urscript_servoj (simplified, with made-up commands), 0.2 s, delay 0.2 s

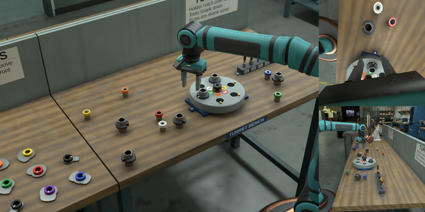R joints -28 -3 98 -1 85 85, 559 266 150, 1 -1 -100, 84 55 0, 48. Base. Camera -675 1038 1102, 72 -37 -59, -47 -88 -3
servoj([-0.4949, -0.0568, 1.7104, -0.0105, 1.4801, 1.4870])
rq_move(143)
set_base([0.000, 0.000, 0.0000])

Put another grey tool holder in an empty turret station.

servoj([-0.6830, -0.0146, 1.6879, -0.0007, 1.4628, 1.5407])
set_base([0.000, 0.000, 0.0001])
